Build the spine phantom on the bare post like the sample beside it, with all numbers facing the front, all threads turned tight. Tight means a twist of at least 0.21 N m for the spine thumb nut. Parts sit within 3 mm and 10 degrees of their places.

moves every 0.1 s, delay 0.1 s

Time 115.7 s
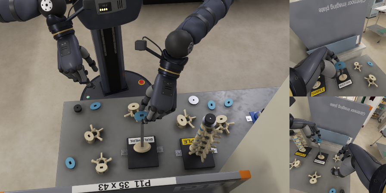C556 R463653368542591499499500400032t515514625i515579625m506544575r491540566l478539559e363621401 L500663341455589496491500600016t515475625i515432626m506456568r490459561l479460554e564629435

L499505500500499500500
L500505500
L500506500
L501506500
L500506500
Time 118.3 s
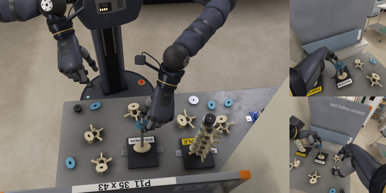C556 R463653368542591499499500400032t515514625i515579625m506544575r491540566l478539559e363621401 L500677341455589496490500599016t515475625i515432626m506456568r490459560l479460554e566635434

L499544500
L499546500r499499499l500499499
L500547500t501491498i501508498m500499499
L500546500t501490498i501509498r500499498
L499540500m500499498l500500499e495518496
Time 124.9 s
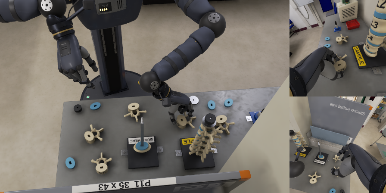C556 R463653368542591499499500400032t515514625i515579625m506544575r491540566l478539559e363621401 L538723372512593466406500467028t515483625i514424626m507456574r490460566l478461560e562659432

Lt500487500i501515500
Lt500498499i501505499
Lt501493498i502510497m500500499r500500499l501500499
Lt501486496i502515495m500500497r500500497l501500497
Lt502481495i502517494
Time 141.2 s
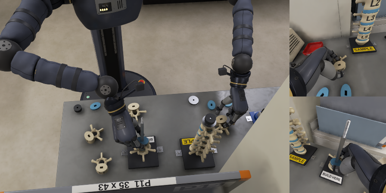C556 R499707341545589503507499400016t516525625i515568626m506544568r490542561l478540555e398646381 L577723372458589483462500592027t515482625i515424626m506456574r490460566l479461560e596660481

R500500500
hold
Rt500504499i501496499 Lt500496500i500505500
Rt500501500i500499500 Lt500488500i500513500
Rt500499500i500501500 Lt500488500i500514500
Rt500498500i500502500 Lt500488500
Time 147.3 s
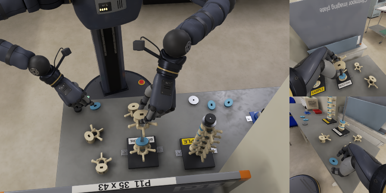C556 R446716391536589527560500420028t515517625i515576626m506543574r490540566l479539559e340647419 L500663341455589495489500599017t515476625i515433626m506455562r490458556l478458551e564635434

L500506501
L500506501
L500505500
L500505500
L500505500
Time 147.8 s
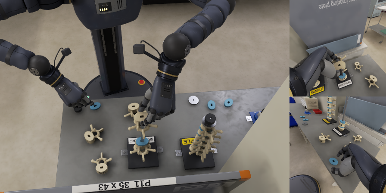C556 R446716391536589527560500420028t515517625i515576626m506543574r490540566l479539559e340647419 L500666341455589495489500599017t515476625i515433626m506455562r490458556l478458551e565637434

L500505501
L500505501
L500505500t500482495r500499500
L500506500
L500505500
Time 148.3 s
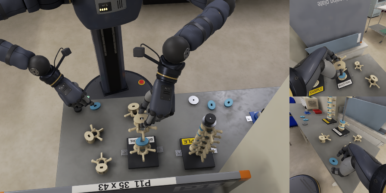C556 R446716391536589527560500420028t515517625i515576626m506543574r490540566l479539559e340647419 L500669341455589495489500599017t514476625i515433626m506455562r490457556l478458551e565639434

L500504500
hold
hold
hold
hold
R504502499 L501506501
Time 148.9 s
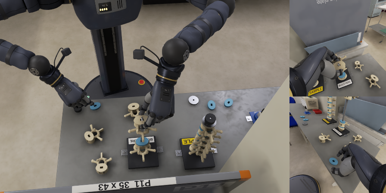C556 R446716391536589527560500420028t515517625i515576626m506543574r490540566l479539559e340647419 L500671341455589495489500599017t513476624i515433626m506455562r490457556l478458551e565640434

R509505497 L501515500
R511512496 L501527500e503510502
R511518497 L500536500t503482495
R507520499 L500541500
R503518500 L500542500
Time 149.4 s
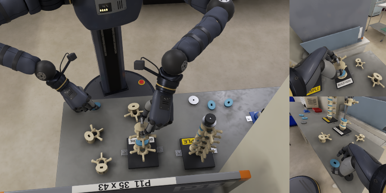C556 R450723389536589528560500420028t515517625i515576626m506543574r490540566l479539559e345650412 L500685341455589495489500599017t514476624i515433626m506455562r490457556l478458551e566646434

R501514500 L500539501
R500509500 L500531500e499513500
L500521500
L500513500
Rt499500500 L500506500
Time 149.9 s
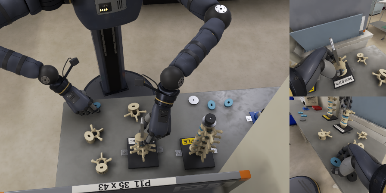C556 R451727389536589527560500420028t516517625i515576626m506543574r490540566l479539559e346652411 L500700341455589495489500599017t514476624i515433626m506455562r490457556l478458551e566653434

hold
hold
Rt500509500i500491500 Lt501491498i502509498
Rt499512500i500487500 Lt500501500i500501500
Rt499512500i500487500 Lt500501500i500498500
Rt499511500i500493500 L500501500t500502500i500497500
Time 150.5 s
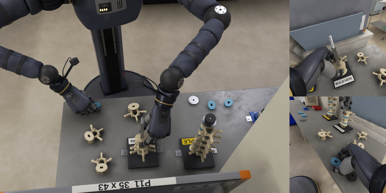C556 R451727389536589527560500420017t516524625i515569626m506543574r490540566l479539559e346652411 L500701341455589495489500599019t514477624i515432626m506455562r490457556l478458551e566654434

Rt500503499i501495499 Lt500503500i500496500
Rt500507497i501491497m500500498r500501498l500500499 Lt500507500i500492500m500501503r500501502l500501501
Rt500508497i501488496m500500497r500500497l501500497 Lt501504500i500494500m500501506r500500504l501503503
Rt500511497i501488497m500500497 Lr500501504l500501504
Rm500500497r500500497 Li500498499m500500506r500503504l500501503
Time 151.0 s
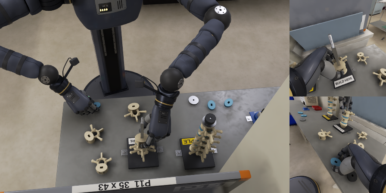C556 R451727389536589527560500420015t516525624i515566625m506544572r490540563l479539557e346652411 L500701341455589495489500599027t515483624i515425626m506456567r490458559l478460553e566654434

Rm500500497r500500497l501500498 Lt500499500m500500506r500503504l501501506
Lr500502504
Rm500500497r500500497l500500498 Li500501500m500500503r500500502
Lr500500502
Rm500500497r500501497l500500498
Lr500499502
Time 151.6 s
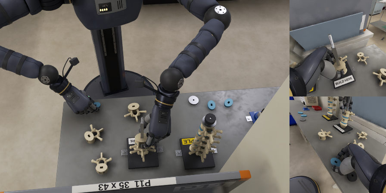C556 R451727389536589527560500420015t516525624i515566626m507544567r490540559l479539554e346652411 L500701341455589495489500599026t515482624i515425625m506456574r490461565l479461559e566654434

R500497500m500500497r500501498l500501498 L501496500t500501500i500499500r500499501
R500488499 L502491501
R504475495500501500500t500510498i501491498m500501498r500501499 L509487505500499500500
R510462489500502500500t500507499i501493499m500501500r499502500l500501500 L518487512500497500500
R517454482500503500500i501494499m500500502r499501501l500500501e508482491 L528491524500494500500
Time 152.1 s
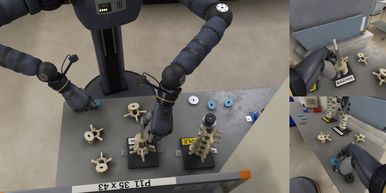C556 R452717387537589527559500419016t515525624i515567626m507545564r490542557l478541552e346648411 L503696343455589494487500599027t515482624i515424625m506456574r490460566l479461559e570652437

R522450476500504500500r500500502l500500502e515478484 L535496536500491500500
R525450472500506500500m500499503r500499502 L541501544500489500500
R526451470500507500500 L543504545500487500500
R527452469500507500500 L545507543501486500500e532502548
R527452468499507500500 L547509540501485501500e527502548
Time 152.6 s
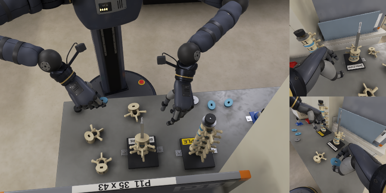C556 R465691372539589523550500413015t515525625i515567626m507543567r490541559l478541554e356637401 L525697364458589484466501594028t515483624i515424625m506456574r490460566l479461559e588651459

R528453468499507500500 L551510536500485500500e524501550
R529455468500507500500 L553511533500486500500
R530456467500508500500 L554510530501487500500
R532459465500508500500e538477485 L555511528501487500500
R534465465499508500500e542478486 L555511526501487500500
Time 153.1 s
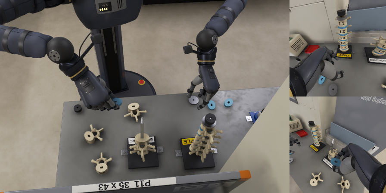C556 R479669356542589518539500408015t515525625i515567626m507543567r490541559l478541554e370627394 L550702380462589475445500583028t515483624i515424625m506456574r490460566l479461559e597652480

R536474466499508500500e544483487 L555512526500487500500
R534486472499507500500e541491488 L553513527500488500500
R528498480500505500500t501508498i501492498e533496491 L551516529500489500500
R520506489500503499500t501509498i501491498m500501500r500501500 L544517527500490500500
R512508496499502499500i501492498m500501499 L534517523500492499500
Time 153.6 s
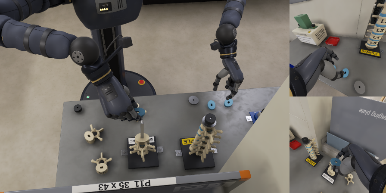C556 R497661341543589513528501404015t515525625i515567626m507543567r490541559l478541554e391620387 L579709394468589467428500569028t515483624i515424625m506456574r490460566l479461559e599652502

R505506499t501507499i500493499l501500500 L523516516500494499500
Rm500500501 L512514509
Rr500500501l501500501 L505510504501498500500
Ri501493498
L500501500500500500500
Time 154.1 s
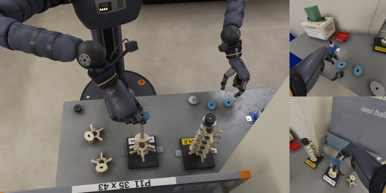C556 R499663341544589512527500404015t515525625i515567626m507544567r490542560l479541554e394620386 L588716400472589465422500563028t515483624i515424625m506456574r490460566l479461559e599652509

hold
hold
R500500501
R500502501500501500500
R499504500
R499505500
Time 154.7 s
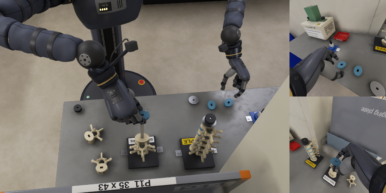C556 R499663341544589512527499404016t515525625i515567626m507544568r490542560l479541555e394620386 L588716400471589465422500563028t515483624i515424625m506456574r490460566l479461559e599652509

R500505500
R500505500
R500506501
R500506501
R500505500
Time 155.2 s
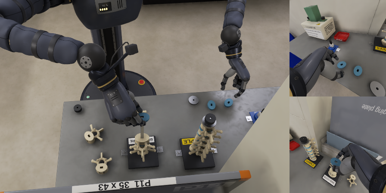C556 R499666341544589512527499404016t515525625i515567626m507544568r490542560l479541555e394622386 L588716400471589465422500563028t515483624i515424625m506456574r490460566l479461559e599652509

R500505500
R500505500
R500505500
R500505500
R499505500
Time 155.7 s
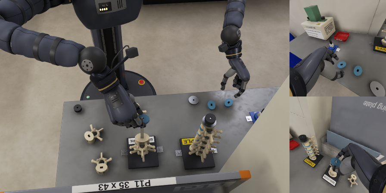C556 R499669341544589512526500404016t515525625i515567626m507544568r490542560l479541555e394623385 L588716400471589465422500563028t515483624i515424625m506456574r490460566l479461559e599652509

R499505500
R500506500
R500506500
R500505500
R500505500
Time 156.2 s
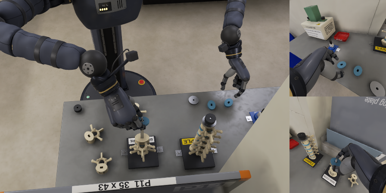C556 R499672341544589512526500404016t515525625i515567626m507544568r490542560l479541555e394624385 L588716400471589465422500563028t515483624i515424625m506456574r490460566l479461559e599652509

R500505500
R500504500
hold
hold
hold
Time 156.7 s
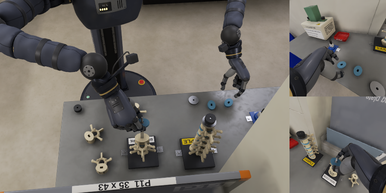C556 R499674341544589511526499404016t515525625i515567626m507544568r490542560l479541555e394625385 L588716400471589465422500563028t515483624i515424625m506456574r490460566l479461559e599652509

R500505500e502499500
R500512500e500501500
R500521500
R500527500
R499533500
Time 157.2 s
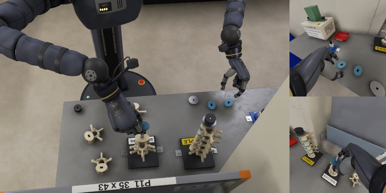C556 R499682341544589512526500404016t515525625i515567626m507544568r490542560l479541555e395628384 L588716400471589465422500563028t515483624i515424625m506456574r490460566l479461559e599652509

R500534500
R500530500e503513497
R500523500e503509498
R499516500
R500511500
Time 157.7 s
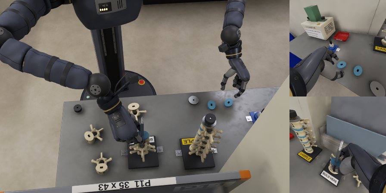C556 R499696341544589512527500404016t516525625i515567626m507544568r490542560l479541555e396634382 L588716400471589465422500563028t515483624i515424625m506456574r490460566l479461559e599652509

hold
hold
R500500501
hold
Rt500505499i501495499
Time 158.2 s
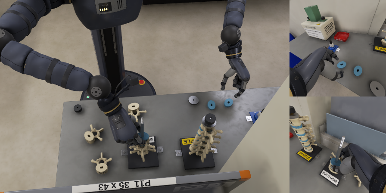C556 R499698341544589512526499404016t516525625i515567626m507544568r490542560l479541555e396636382 L588716400471589465422500563028t515483624i515424625m506456574r490460566l479461559e599652510

Rt500502500i500498500
Rt500499500i500501500
Rt500498500i500502500
Rt500496500i500503500
Rt500495500i500504500
Rt500495500i500506500m500500502r500500502l500500502
Rt499497499r500498503
Rt499499499m499500505r500498503
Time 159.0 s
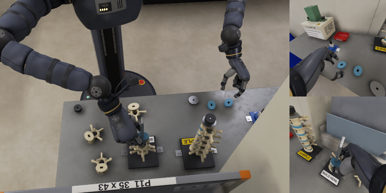C556 R499698341544589512526500404024t516519625i515573626m507544568r490542561l479540555e396636382 L588716400471589465422500563028t515483624i515424625m506456574r490460566l479461559e599652510

Rr500499503l500500502
Ri500500499m500500504
Rm500500502r500500502
R499498500l500499501
R496495499r500500501
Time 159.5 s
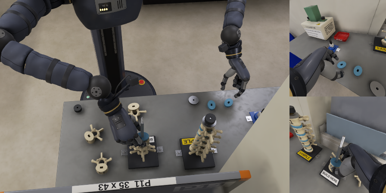C556 R499698341544589512526499404026t515518624i515575625m506544574r490540565l478540558e396636382 L588716400471589465422500563028t515483624i515424625m506456574r490460566l479461559e599652510

R492491500
R485489504l501499501
R479488510
R479493521
R481499532501501500500e476496508
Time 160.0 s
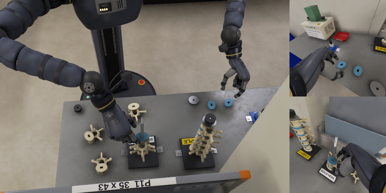C556 R492693344544589511526499404026t515518624i515575625m506544574r490540566l479539560e387634385 L588716400471589465422500563028t515483624i515424625m506456574r490460566l479461559e599652509

R485509543e479501507
R490516549e486508504
R495521552e491512501
R497521552500500500500e498513499
R498521551
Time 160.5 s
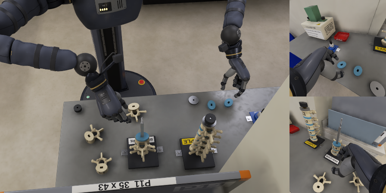C556 R486699368544589511525500403026t515518624i515575625m506544574r490540566l479539560e380638387 L588716400471589465422500563028t515483624i515424625m506456574r490460566l479461559e599652510

R500520547
R501518538
R501517528
R501515517e508511496
R500512508e506506498
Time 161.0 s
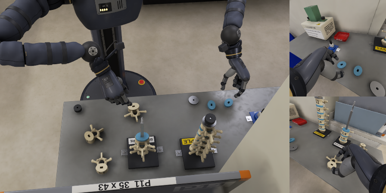C556 R486709388544589511525500403026t515518624i515575625m506544574r490540566l479539560e384646384 L588716400471589465422500563028t515483624i515424625m506456574r490460566l479461559e599652510

R500507503
hold
hold
hold
R503502497500499500500
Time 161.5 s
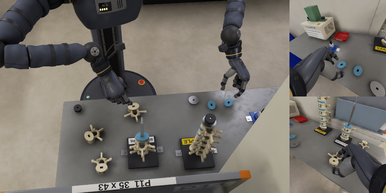C556 R486712390544589511525500403026t515518624i515575625m506544574r490540566l479539560e385647384 L588716400471589465422500563028t515483624i515424625m506456574r490460566l479461559e599652509

R506506494500497500500
R508513494500495500500
R508518495500495500500
R505520497
R502518499500499500500
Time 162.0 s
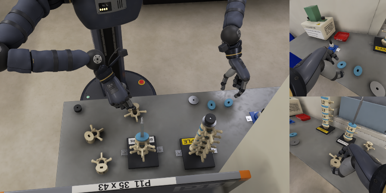C556 R490719387543589514531500405026t515518624i515575625m506544574r490540566l479539560e387651384 L588716400471589465422500563028t515483624i515424625m506456574r490460566l479461559e599652509

R500513500e504507500
R500508500
R500504500
hold
hold
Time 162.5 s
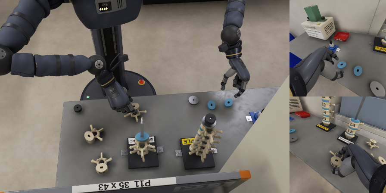C556 R490723387543589514532500405026t515518624i515575625m506544574r490540566l479539560e388654384 L588716400471589465422500563028t515483624i515424625m506456574r490460566l479461559e599652509

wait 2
Rt500503500i500497500
Rt500511500i500489500
hold
Rt500510500i500489500
Rt501500499i501498499
Rt501506498i502492497m500500498r500500498l500501498
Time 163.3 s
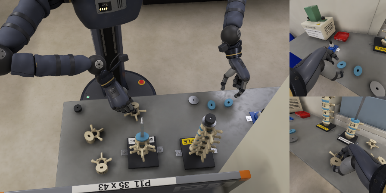C556 R490723387543589514532500405016t515525625i514568626m506544574r490540566l479539560e388653384 L588716400471589465422500563028t515483624i515424625m506456574r490460566l479461559e599652509

Rt501513497i502487496m500500497r500500497l500500497
Rt501515496i502486496l501500497
Rt501515497m500500497r500500497l501500497
Rt501515496i502486496m500500497r500500497
Rm500500497l500500498
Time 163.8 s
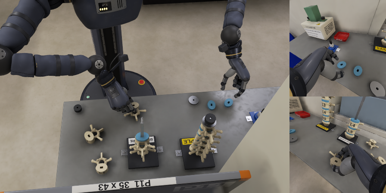C556 R490723387543589514532500405015t515525624i516567625m506544570r490540562l479539556e388653384 L588716400471589465422500563028t515483624i515424625m506456574r490460566l479461559e599652509

Rm500500497r500500497l500500498
hold
R500498500m500500497r500501497l500501498
R500491499
R500481497m500500497l500501498
R499467491m500501498r500501498e494475500
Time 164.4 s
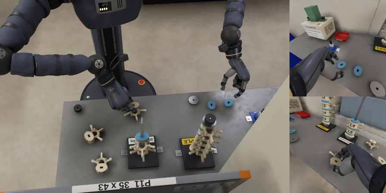C556 R490721387543589514532500405015t515526624i516567625m506544565r490541558l479540552e387651384 L588716400471589465422500563028t515483624i515424625m506456574r490460566l479461559e599652509

R499455485500501500500e491464502
R499447478500502500500e491461505
R499445473500502500500m500500499r499502499l500501499e490461508
R498444470500502500500e489463510
R497443469500503500500e491467510
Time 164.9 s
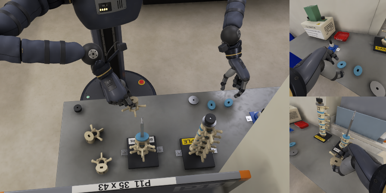C556 R489695376543589513529500404015t515526624i516567625m506545563r490542556l478541551e382632387 L588716400471589465422500563028t515483624i515424625m506456574r490460566l479461559e599653510

R496444470500503500500e493470510
R497445469500504500500
R501447466500504500500
R505452463500505500500
R512462461500505500500 L500500500
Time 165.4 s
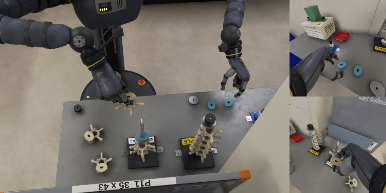C556 R489666359544589510523500403015t515526624i516567625m506545563r490543556l478542550e382619390 L588716400471589465422500563028t515483624i515424625m506456574r490460566l479461559e599652509

R517475461500504500500e527490495
R519490467500503500500
R518499476
R513505487499501500500
R508505495
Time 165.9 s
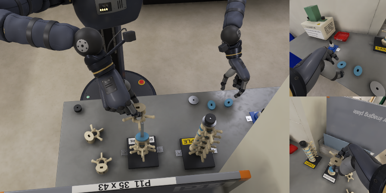C556 R497658343544589508518501402015t515526624i516567625m506545563r490543556l478542550e393617388 L588716400471589465422500563028t515483624i515424625m506456574r490460566l479461559e599652510

R503503499
hold
hold
R500501501
R500502501
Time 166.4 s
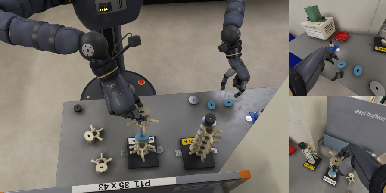C556 R499659341545589507517500401015t515526624i516567625m506545563r490543556l478542550e396618387 L588716400471589465422500563028t515483624i515424625m506456574r490460566l479461559e599652510

R499503501
R499504500
R499505500
R500506500
R500506500
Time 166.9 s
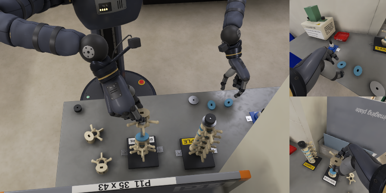C556 R499661341545589507517500401015t515526624i516567625m506545563r490543556l478542550e395619387 L588716400471589465422500563028t515483624i515424625m506456574r490460566l479461559e599652510

R500505500
R500505500
R500505500
R500505501
R500505501
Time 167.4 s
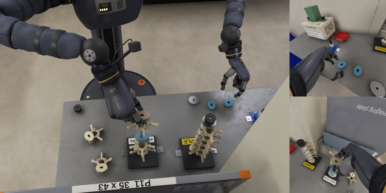C556 R499664341545589507517500401015t515526624i516567625m506545563r490543556l478542550e395620386 L588716400471589465422500563028t515483624i515424625m506456574r490460566l479461559e599652510

R500505500
R500505500
R500505500
R499506500e500499500
R499506500
